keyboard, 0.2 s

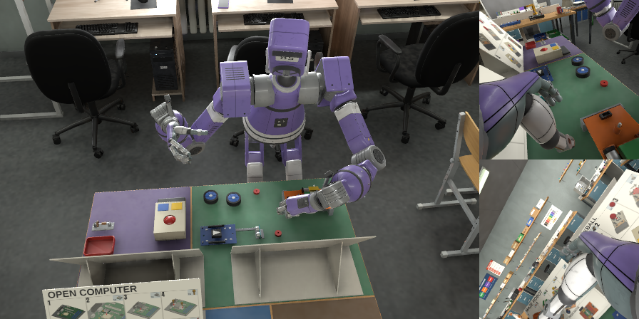R -149 1010 1096, 91 -3 -42, -42 2 -91, 96, tips 15 -12 123, 21 106 124, 4 106 125, -13 107 122. L 182 1258 1020, -2 93 38, 100 0 6, 65, tips 15 -9 124, 23 -88 125, 6 -89 125, -10 -40 66. Base. Camera 1363, -1 70 71, 100 1 0

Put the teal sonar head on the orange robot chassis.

L> a43 f3 s16 k7 l1 x24 thumb 0 -9 0 index 0 9 0 middle 0 7 0
